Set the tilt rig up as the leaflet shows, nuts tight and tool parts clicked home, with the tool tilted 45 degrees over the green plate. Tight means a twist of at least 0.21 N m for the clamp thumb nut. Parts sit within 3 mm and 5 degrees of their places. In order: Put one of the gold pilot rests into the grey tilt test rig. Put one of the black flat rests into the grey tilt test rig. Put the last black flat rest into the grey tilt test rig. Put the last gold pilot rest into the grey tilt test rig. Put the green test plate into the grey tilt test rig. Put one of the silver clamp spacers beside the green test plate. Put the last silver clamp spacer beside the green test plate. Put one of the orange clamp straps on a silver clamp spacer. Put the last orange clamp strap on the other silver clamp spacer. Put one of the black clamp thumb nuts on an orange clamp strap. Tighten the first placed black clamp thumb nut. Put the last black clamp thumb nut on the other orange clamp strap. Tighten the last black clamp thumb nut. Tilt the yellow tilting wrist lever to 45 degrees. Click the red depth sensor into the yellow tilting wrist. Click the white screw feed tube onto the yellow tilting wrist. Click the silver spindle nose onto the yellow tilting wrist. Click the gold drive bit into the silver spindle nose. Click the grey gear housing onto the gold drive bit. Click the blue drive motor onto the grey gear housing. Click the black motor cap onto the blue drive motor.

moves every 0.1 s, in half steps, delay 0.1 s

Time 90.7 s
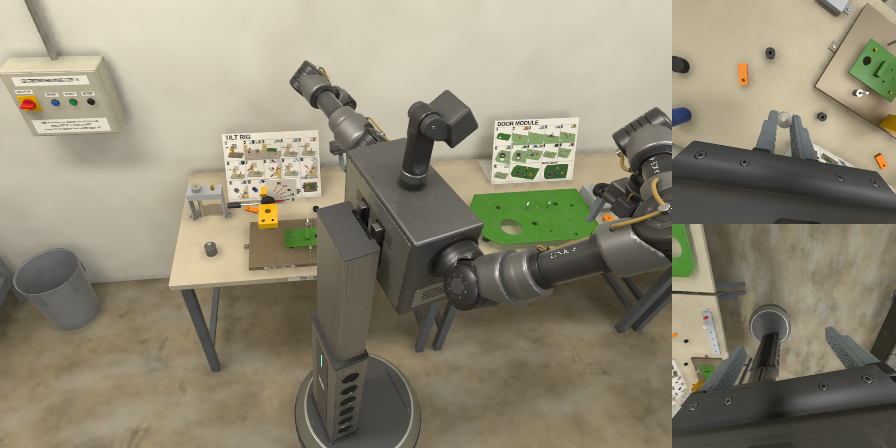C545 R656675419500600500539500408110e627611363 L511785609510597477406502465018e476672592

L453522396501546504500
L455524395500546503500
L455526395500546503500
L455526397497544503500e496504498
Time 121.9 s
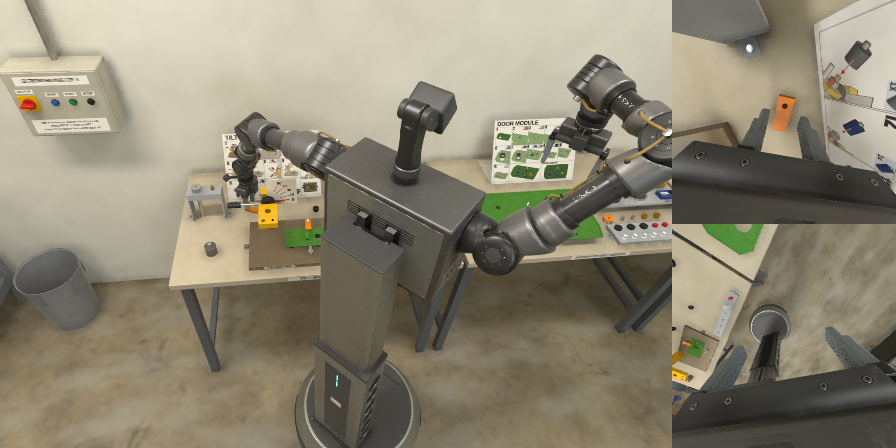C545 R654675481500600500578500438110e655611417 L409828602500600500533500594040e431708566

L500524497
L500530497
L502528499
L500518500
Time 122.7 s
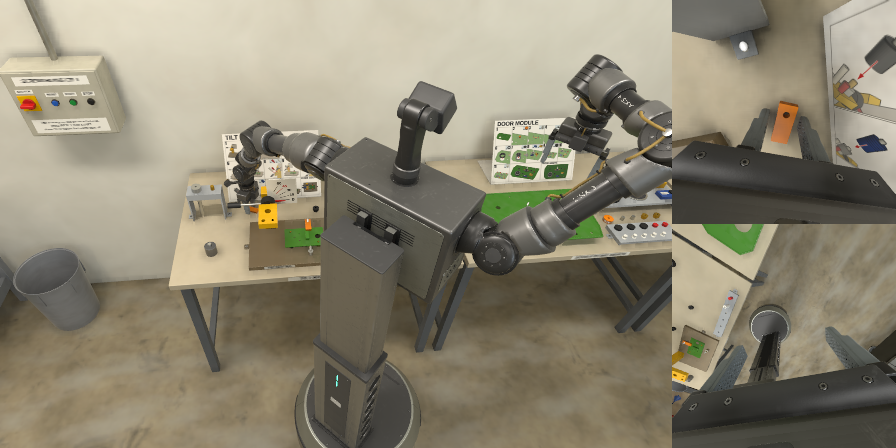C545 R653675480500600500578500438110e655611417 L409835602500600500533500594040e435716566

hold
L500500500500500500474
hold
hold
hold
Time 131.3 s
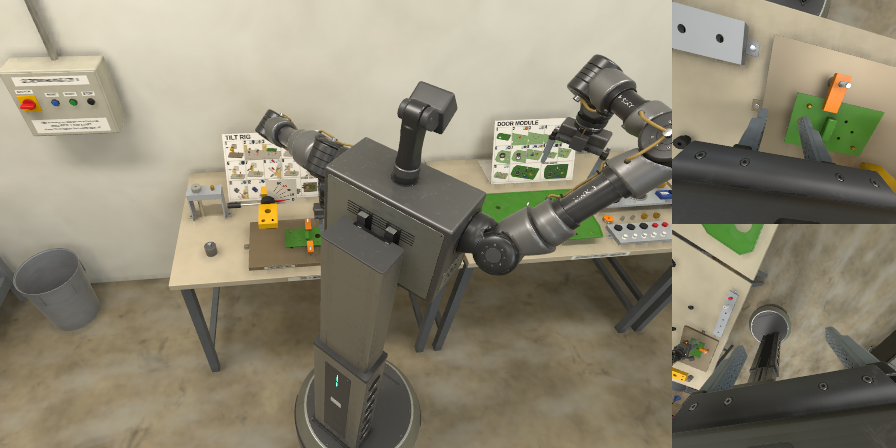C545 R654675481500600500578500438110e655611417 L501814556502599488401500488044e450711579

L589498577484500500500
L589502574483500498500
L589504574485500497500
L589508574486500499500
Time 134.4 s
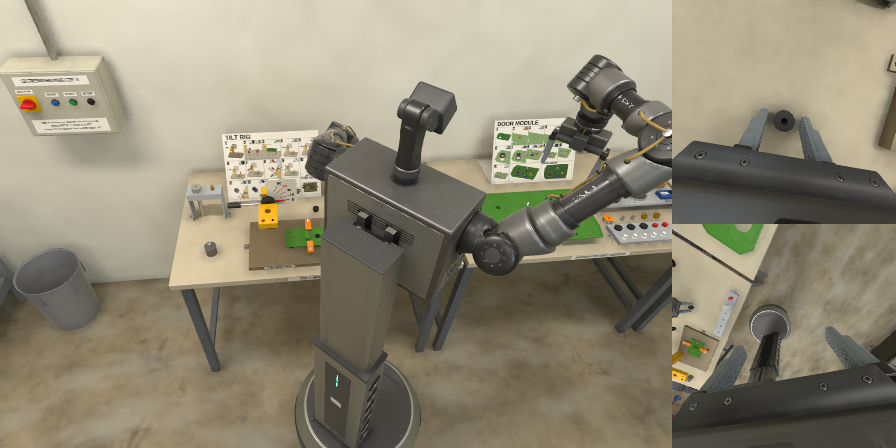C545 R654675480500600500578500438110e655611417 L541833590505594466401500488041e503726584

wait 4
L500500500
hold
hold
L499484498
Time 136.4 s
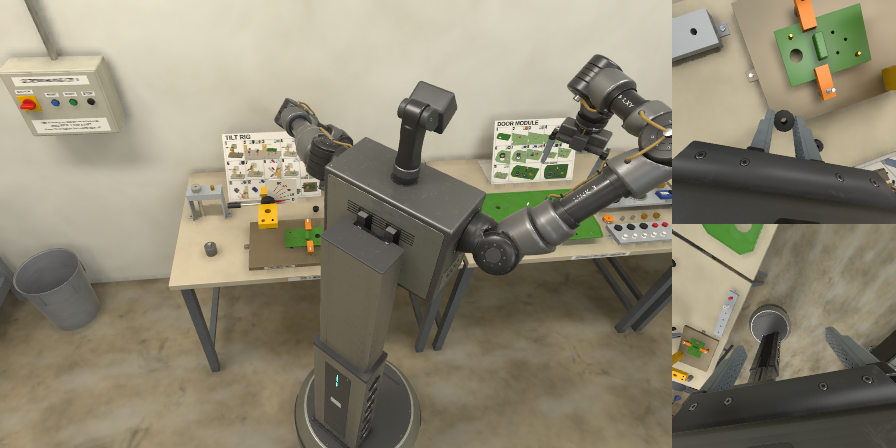C545 R654675480500600500578500438110e655611417 L491809578485594471412500548026e458703585

L404494475497526503500
L424510480498520501500
L451524488498514501500
L476526493
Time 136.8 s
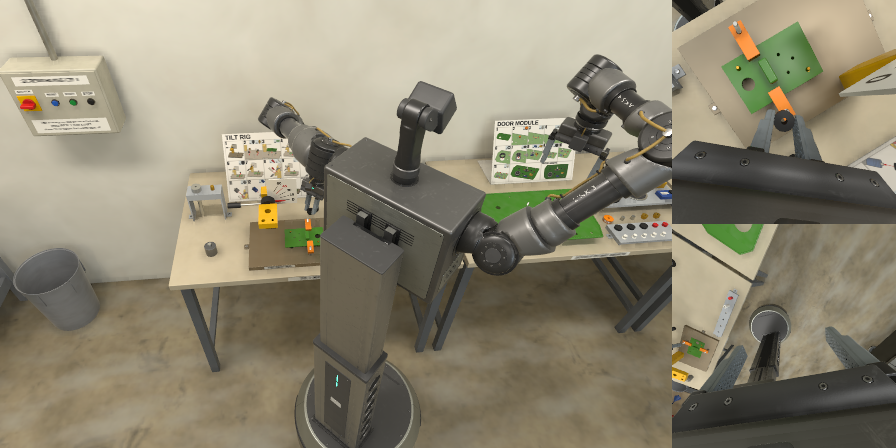C545 R653675480500600500578500438110e655611417 L475811573480594472421500561026e449702581

L494520499
L500512500
hold
hold
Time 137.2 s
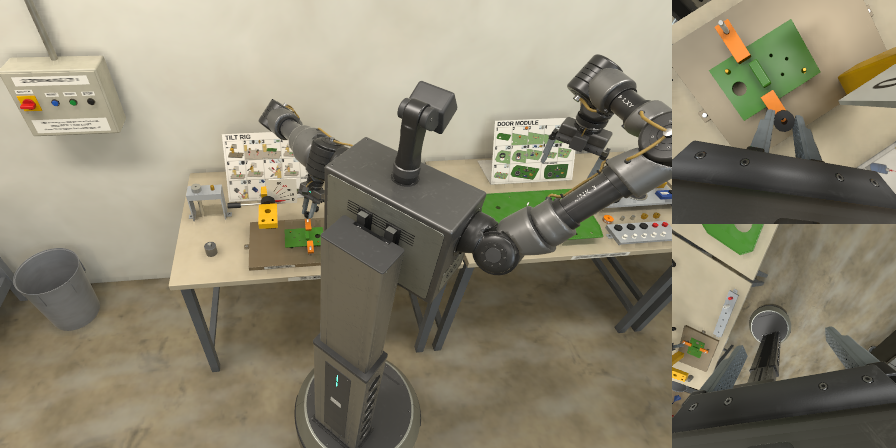C545 R654675481500600500578500438110e655611417 L474814573479594472421500561026e450703581

R499500498 L500500500
hold
hold
hold
L502502499
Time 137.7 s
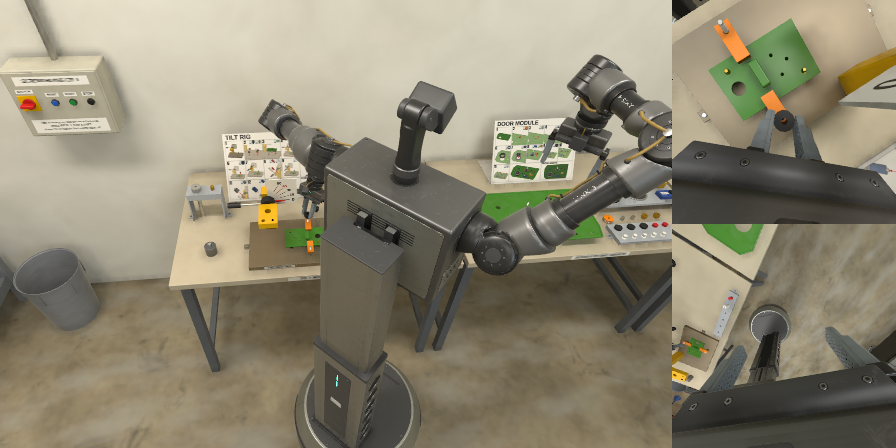C545 R654675481500600500578500438110e655611417 L474814573479594473421500561026e450703581

L502506499
L503510500
L500510500
L500510500
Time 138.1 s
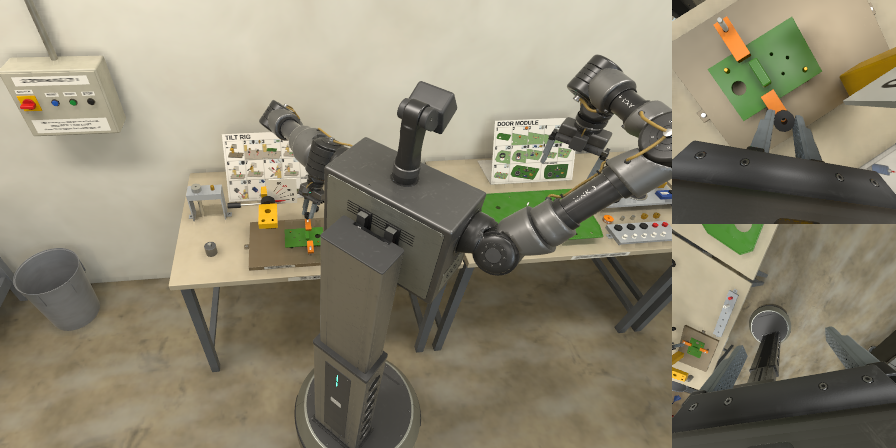C545 R653675480500600500578500438110e655611417 L475815573479594472421500561026e451705581

L500510500
L500510500
L500510500
L500510500
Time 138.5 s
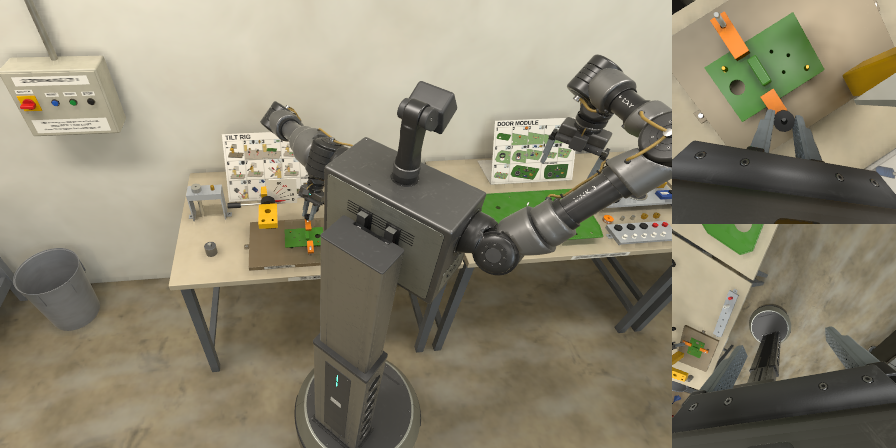C545 R654675480500600500578500438110e655611417 L474817573479594472421500561026e451706581

L500510500
L500508500
hold
hold
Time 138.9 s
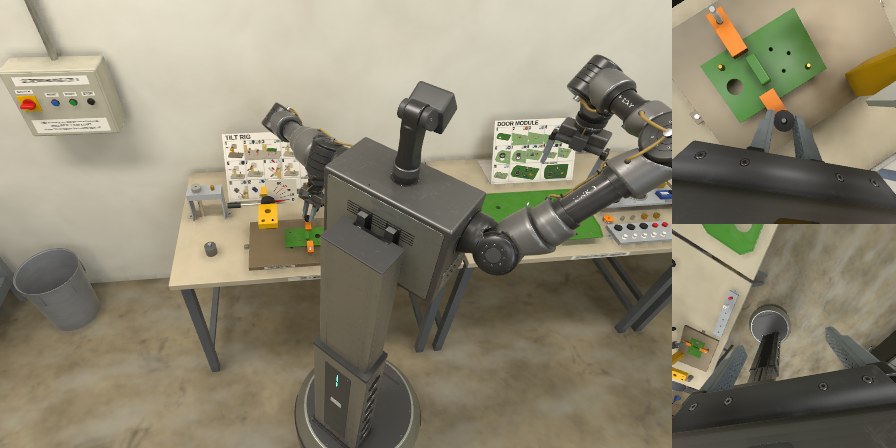C545 R654675480500600500578500438110e655611417 L474819573479594472421500561026e452707581

L500502500500508500500
L500502500500522500500
L500502500500552500500e522500511
L500502500500584500500
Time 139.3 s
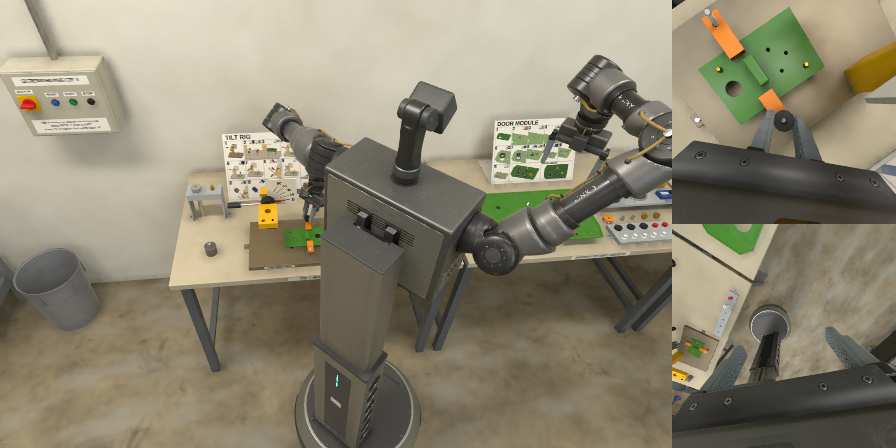C545 R653675480500600500578500438110e655611417 L474819573476594475428500570026e455707582

L501502502500600500500
L501502502500602500500
L501500502500604500500
L501500502499602498500
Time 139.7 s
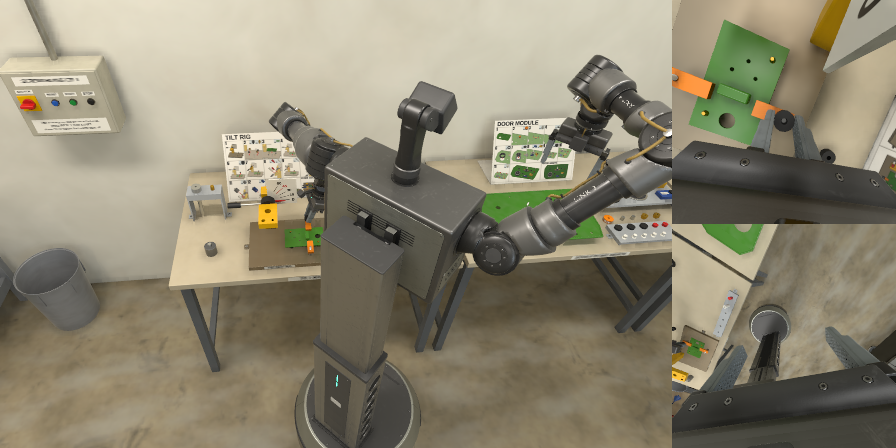C545 R654675480500600500578500438110e655611417 L474819574465594497490500600026e459708584

L501500502499602498500
L501500502500602500500
L501500502500596500500
L503500500499588498515
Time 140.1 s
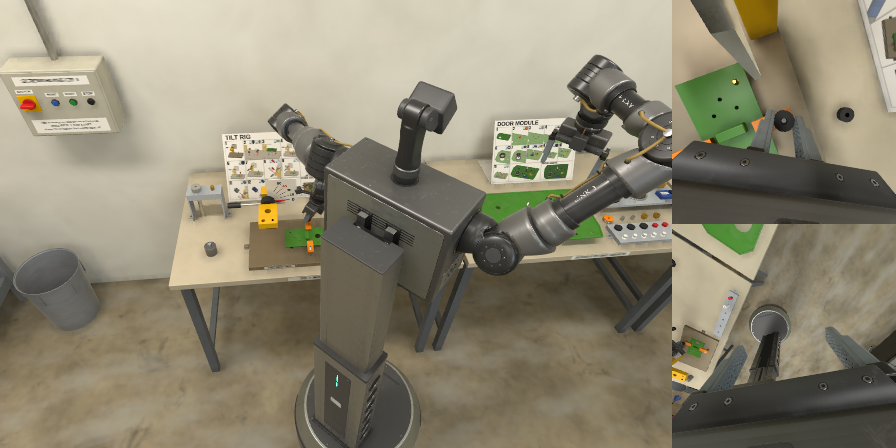C545 R654675480500600500578500438110e655611417 L474819574470594519553500585026e456709583

L501500502500558500510
L498500501498518501500
L503500500499470498500e507514499
L502500499499430498500e520528502
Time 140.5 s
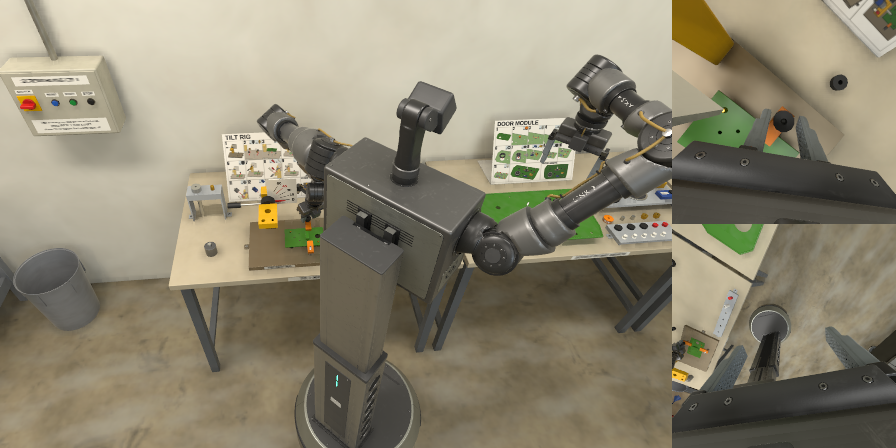C545 R653675480500600500578500438110e655611417 L474819574480594529582500557036e449707579

L497500497498406501500
L499500498498392501500
L499500498501386502500
L497500497501382502500
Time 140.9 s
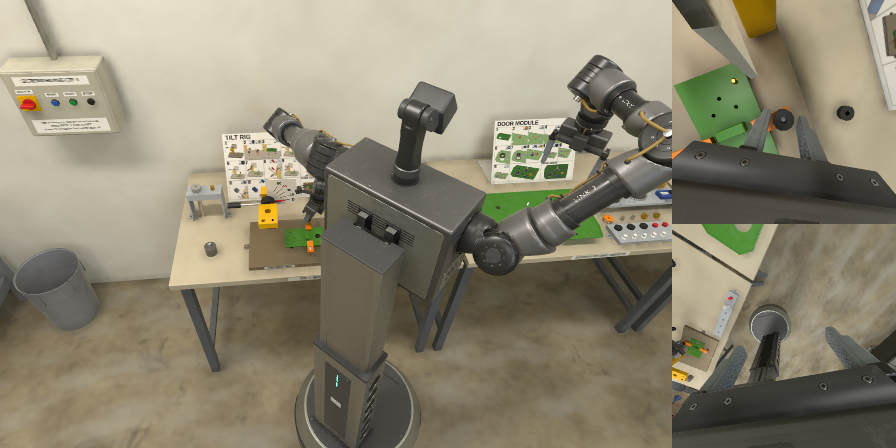C545 R654675480500600500578500438110e655611417 L475819574467594509525500597036e455712581

L497500497498382501500
L499498498498380501500
L502498499500382500500
L503500497500384500500
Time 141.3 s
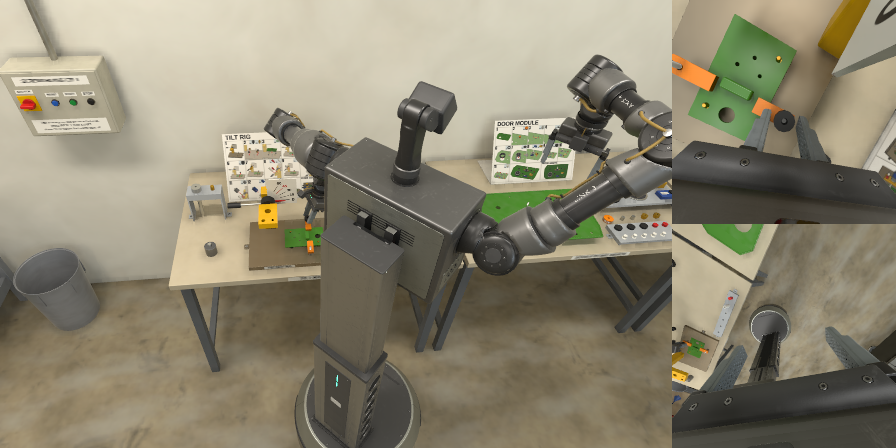C545 R654675480500600500578500438110e655611417 L474819574469594483453500588036e453711580

L502500499500384500500
L502500499500382500500
L500500500502398499487e451480475
hold
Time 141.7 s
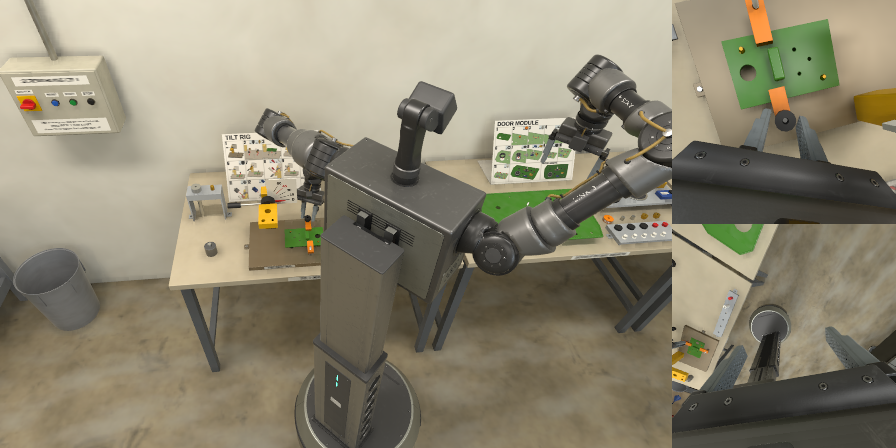C545 R654675481500600500578500438110e655611417 L475819573492594466403500522036e445709576

L500498500500508500500
L500498500500564500500
L500498500500602500500
L500498500500616500495
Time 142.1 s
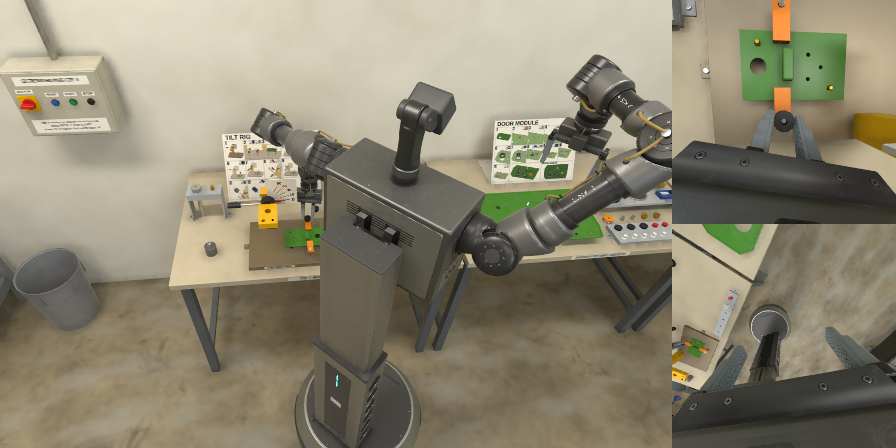C545 R653675481500600500578500438110e655611417 L474819573490594467404500528027e446709577

L500498503500620500500e543508521
L500498503499618498500
L500498503499618498500
L501498502500618500500
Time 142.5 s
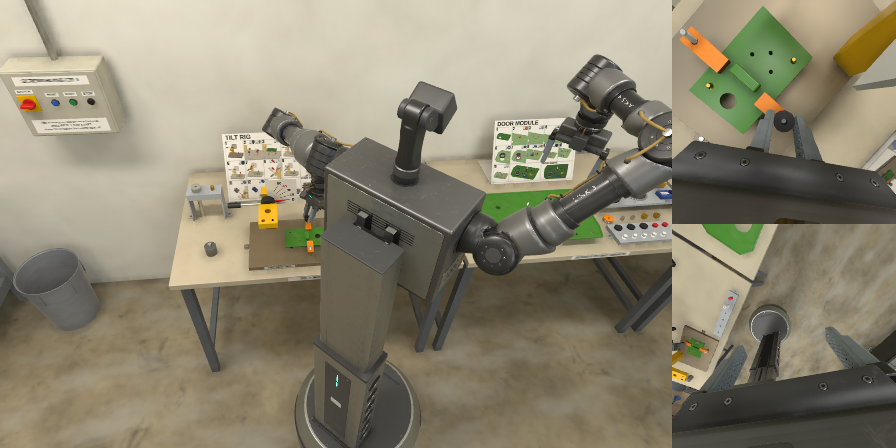C545 R654675480500600500578500438110e655611417 L474819574469594486458500591027e454711581

L501500502500618500500e508502504
L501500502497616500500
L503500503497612500500
L503500500498600501500
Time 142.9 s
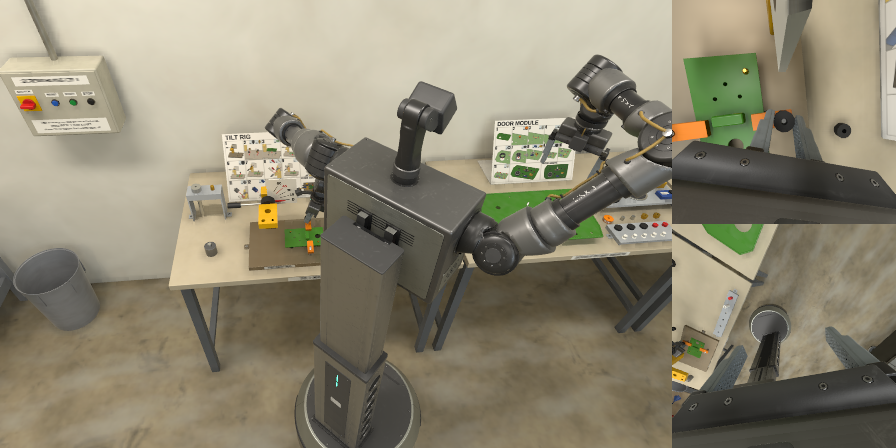C545 R654675480500600500578500438110e655611417 L474819574469594515541499591027e452712580

L503500500498588501500
L503498500498566501514
L503498500498526501509
L502498499497480500500
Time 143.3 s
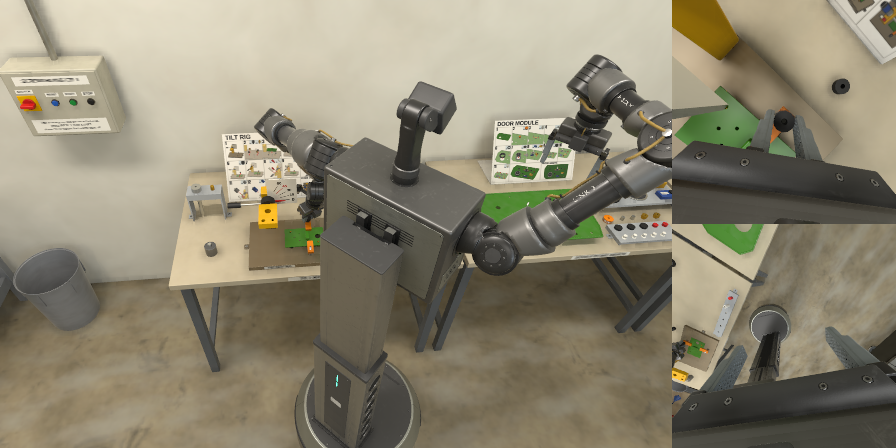C545 R653675480500600500578500438110e655611417 L474819574481594529583499556033e445710576

L502500499497438500500
L499502498498412501500
L497502500501394502500
L496500498501386502500
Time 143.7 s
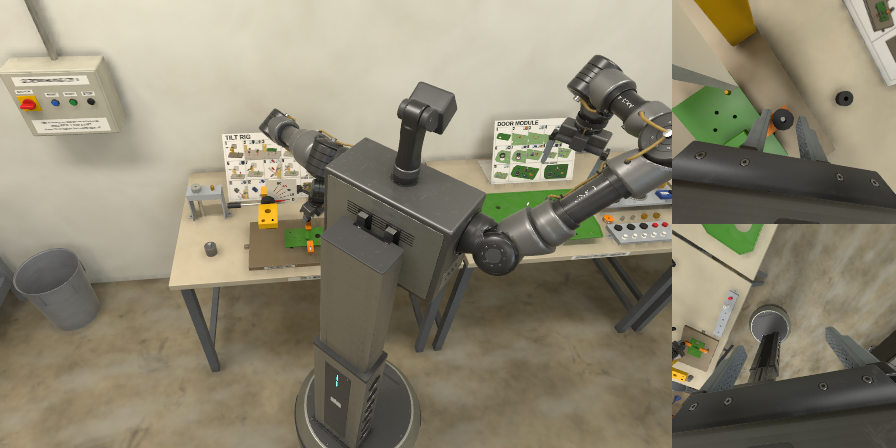C545 R654675480500600500578500438110e655611417 L475819574470594517549500587036e453712580

L497500497498382501500
L499500496498382501500
L500498497500382500500
L502498499500382500500
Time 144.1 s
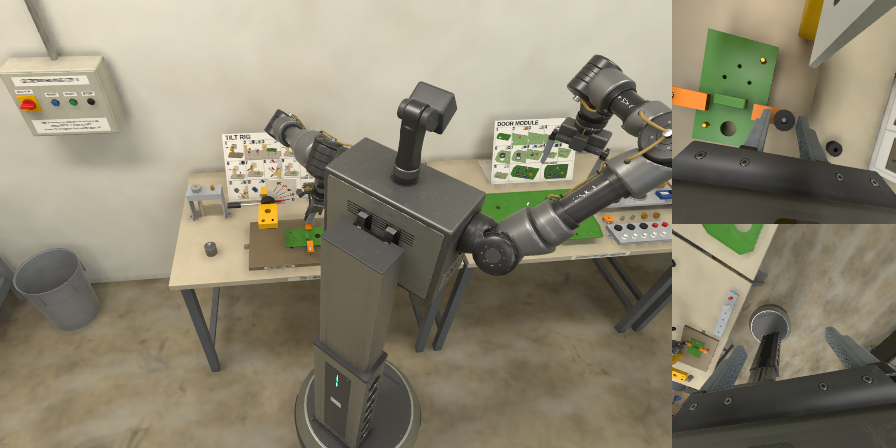C545 R653675480500600500578500438110e655611417 L474819573467594489467500594036e453712580

L502500499500384500500
L500500497500382500500
L502500499500382500500
L500500500500392500488
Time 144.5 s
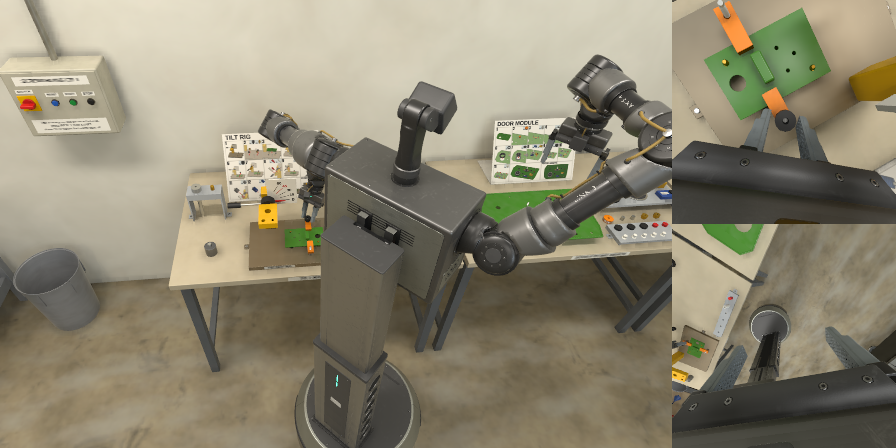C545 R654675481500600500578500438110e655611417 L475819573487594468407500537036e445710576

L500500500500438500500
L500498500502494499500
L501498502502554499500
L500500500500596500500
